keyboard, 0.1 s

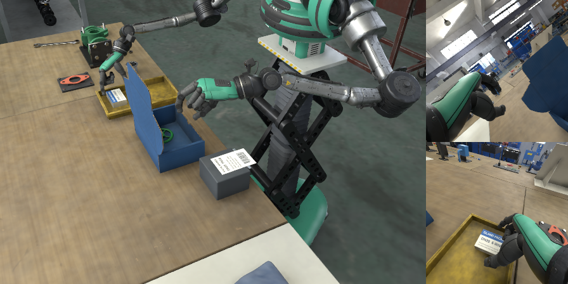R -369 838 1364, 22 90 -38, -88 0 -48, 55, tips 15 -1 125, 14 94 125, 6 43 74, -9 40 66, -21 39 60. L -59 611 886, -61 79 -8, 79 61 10, 34, tips 15 -23 124, 24 -71 125, 7 -71 125, -10 -40 66, -21 -40 60. Base. Camera 893, 0 63 78, 100 0 0

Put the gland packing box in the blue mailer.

R> f3 x5 index 0 -1 0 L> x1
